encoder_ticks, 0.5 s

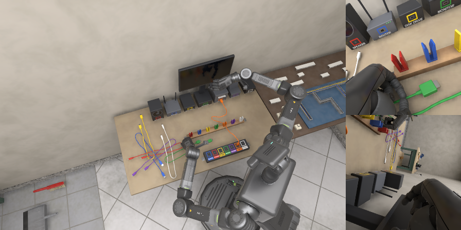R joints 35 93 -29 94 142 -41 -126, 514 -466 228, 85 -7 -53, 9 100 0, 29, tips 15 17 124, 15 78 126, 6 43 74, -10 40 66, -21 39 60. L joints 56 14 -70 97 37 -66 49, 458 -104 -4, -12 -21 -97, -87 50 0, 0, tips 18 -38 106, 19 -51 108, 7 -44 66, -9 -40 59, -21 -40 53. Torso joints 249. Base. Camera 223 415 1461, 28 -39 -88, -85 -53 -4
2444,3106,1713,3123,3666,1576,611,29,15,17,124,15,78,126,6,43,74,-10,40,66,-21,39,60,2690,2205,1256,3147,2471,1298,2601,0,18,-38,106,19,-51,108,7,-44,66,-9,-40,59,-21,-40,53,249,0,0,2048

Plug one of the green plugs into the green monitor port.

2444,3106,1713,3123,3665,1576,611,29,15,17,124,15,77,125,6,43,74,-10,40,66,-21,39,60,2708,2241,1280,3138,2522,1310,2554,1,18,-43,104,20,-46,105,7,-45,62,-10,-41,57,-21,-42,51,249,0,0,2048
